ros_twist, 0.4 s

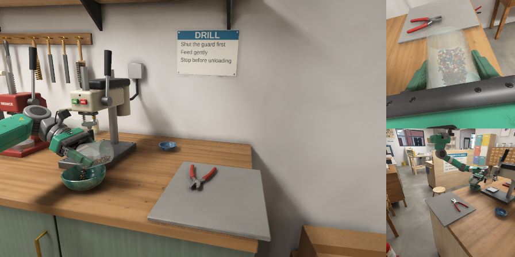R 441 135 964, 3 -89 -45, -100 -4 0, 76. Camera -121 -289 1239, 94 21 -26, 22 -97 3

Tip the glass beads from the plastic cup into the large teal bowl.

twist: {linear: {x: 0.004, y: 0.017, z: 0.008}, angular: {x: -0.39, y: -0.03, z: 0.07}}
gripper: {position: 0.071}
